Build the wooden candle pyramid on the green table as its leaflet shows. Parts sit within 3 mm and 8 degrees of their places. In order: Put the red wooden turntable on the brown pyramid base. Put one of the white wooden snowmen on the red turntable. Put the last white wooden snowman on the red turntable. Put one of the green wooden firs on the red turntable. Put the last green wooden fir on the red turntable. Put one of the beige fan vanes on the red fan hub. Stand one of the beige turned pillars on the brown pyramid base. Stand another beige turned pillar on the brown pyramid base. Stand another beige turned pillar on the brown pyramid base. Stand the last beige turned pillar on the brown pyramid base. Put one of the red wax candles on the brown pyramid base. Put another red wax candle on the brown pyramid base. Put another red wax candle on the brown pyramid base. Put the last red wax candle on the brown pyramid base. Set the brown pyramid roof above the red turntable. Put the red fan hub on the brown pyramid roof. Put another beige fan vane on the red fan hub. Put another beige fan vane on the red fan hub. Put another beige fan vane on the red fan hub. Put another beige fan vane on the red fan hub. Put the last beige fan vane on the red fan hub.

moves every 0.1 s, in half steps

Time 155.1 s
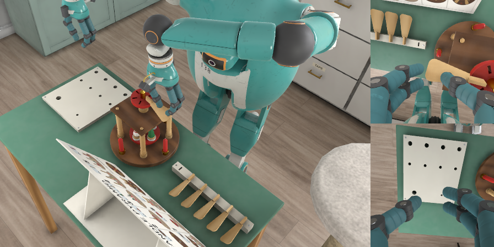C547 R427681506500600500581500441028t500477645i512522646m488522647e439621579 L497684435507600494417510554022t500520645i512481647m488481646e561614413

L522518471499398503500
L522522471499398503500
L524524471499396503500
L524526471498396501500e523492492
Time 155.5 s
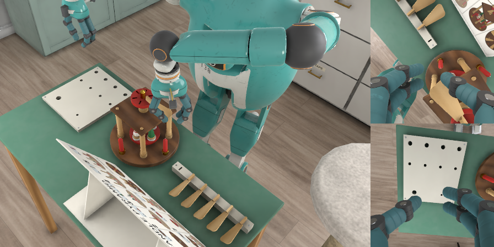C547 R427681506500600500581500441028t500477645i512522646m488522647e439621579 L502689428508600499402508481022t500520645i512481647m488481646e566613411

L522528471500398500500e521492493
L522528471500398500500
L524532471500396500500
L524532471497396499500
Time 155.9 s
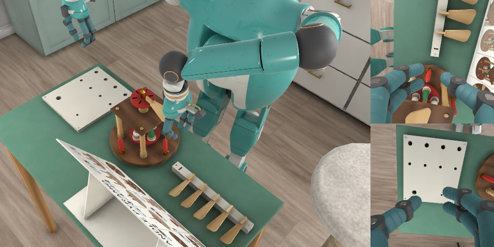C547 R427681506500600500581500441028t500477645i512522646m488522646e439621579 L506695422507600505443508418022t500520645i512481647m488481646e571612409

L525538473499398498500
L522542471499396498500e517498494
L522546471499396498500e516496497
L524552471499398498500e511500496
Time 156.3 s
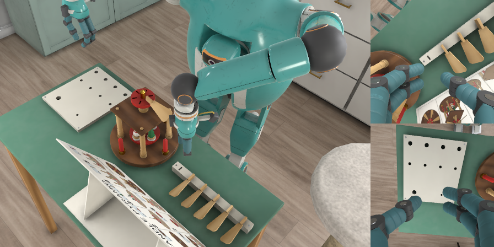C547 R427681506500600499581500441028t500477645i512522646m488522647e439621579 L511705416503600509517508402022t500520645i512481647m488481646e575611407

L525564473499398498500
L521578476499412498500
L515590482500436500500
R500500500 L509586490500462500500
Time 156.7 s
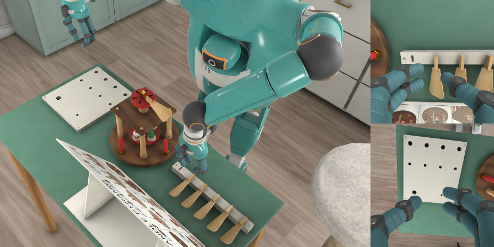C547 R427681506500600500581500441028t500477645i512522646m488522646e439621579 L515722412499600510568508427022t500520645i512481647m488481646e575616406

L503568497
L500540500500498500500
L500516500
hold
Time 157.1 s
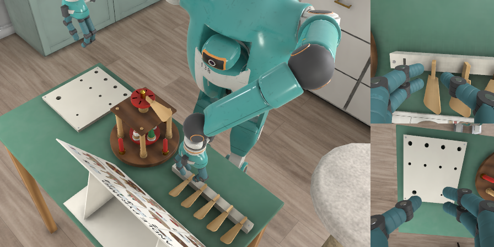C547 R427681506500600499581500441028t500477645i512522646m488522647e439621579 L515730411498600510570508429022t500520645i512481647m488481646e572621404

hold
L500506500t500495500i500505500m500505500
L500514500500498500500
L502516499t500495500
L502516499t500495500i500505500m500505500
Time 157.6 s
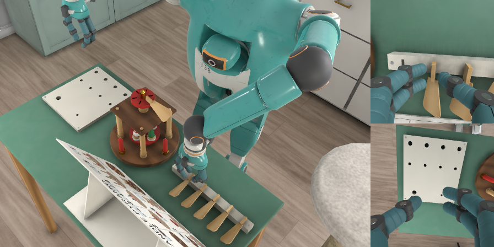C547 R427681506500600500581500441028t500477645i512522646m488522647e439621579 L515732411498600510571508430014t500516645i512485647m488485647e571622404

L500512500t500495500i500505500m500505500
L500506500t500495500i500505500m500505500
Lt500495500i500505500m500505500
Lt500495500i500505500m500505500
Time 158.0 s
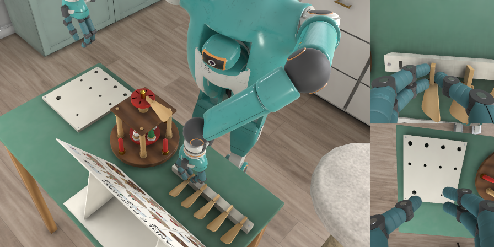C547 R427681506500600500581500441028t500477645i512522646m488522647e439621579 L516734411498600510571508430004t500511646i512490647m488490647e571624404

Lt500499499i500501499m500501499
Lt500495497i500504498m500504498
L500502500t500491495i500506496m500507496
L500498500t500489495i500508497m500508497
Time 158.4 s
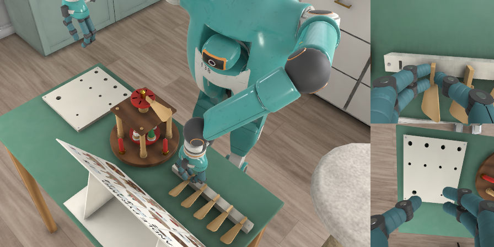C547 R427681506500600500581500441028t500477645i512522646m488522647e439621579 L516734411498600510571508430002t500510645i512491646m488491646e571624404

L500482500m500508497
L500460500
L498442501
L493428504499502498500
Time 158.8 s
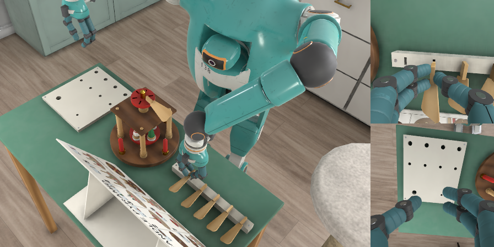C547 R427681506500600500581500441028t500477645i512522646m488522647e439621579 L515726411498600510571508430001t500509645i512491646m488491646e573619405

L479416511500506500500
L464410518500510500500
L451410523501514502500
L444414527501516502500
